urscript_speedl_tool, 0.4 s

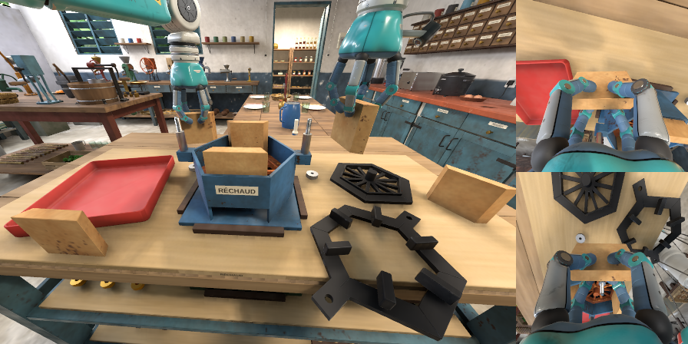R 169 65 320, 0 100 0, -62 0 -79, 25, tips 0 -20 120, 20 0 121, 0 19 121, -18 0 120. L -164 120 463, -1 100 -1, 60 1 80, 25, tips 0 20 121, 20 0 120, 0 -19 120, -18 0 120. Base. Head 6 32. Camera 270, 0 53 85, 100 0 0

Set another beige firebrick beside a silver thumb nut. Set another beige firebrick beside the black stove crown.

speedl(in_tool([0.020, -0.028, 0.224, 0.01, 0.00, -0.72]), a=5) # right
rq_move(234) # right
set_thumb([0.000, 0.000, 0.000]) # right
set_index([0.000, 0.003, -0.003]) # right
set_middle([0.003, -0.001, -0.001]) # right
set_ring([0.000, 0.003, 0.000]) # right
speedl(in_tool([0.013, 0.004, 0.150, 0.00, 0.00, 0.40]), a=5) # left
rq_move(233) # left
set_thumb([0.000, 0.000, 0.000]) # left
set_index([0.000, 0.000, 0.000]) # left
set_middle([0.000, 0.000, 0.000]) # left
set_ring([0.000, 0.000, 0.000]) # left
set_base([0.000, 0.000, 0.000])
set_head([0.00, 0.00])
